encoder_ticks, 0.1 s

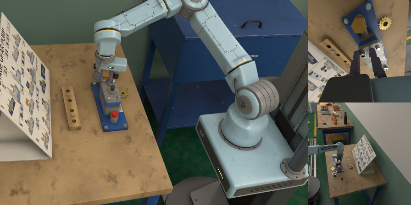R joints -109 -65 -103 97 -93 90 99, 528 -259 102, 0 -1 -100, -97 26 0, 22. Torso joints 524. Camera 821 788 1071, -32 -65 -69, -94 28 17
803,1309,880,3155,990,3074,3178,22,524

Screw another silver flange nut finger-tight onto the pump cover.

804,1308,881,3154,992,3074,3164,27,524
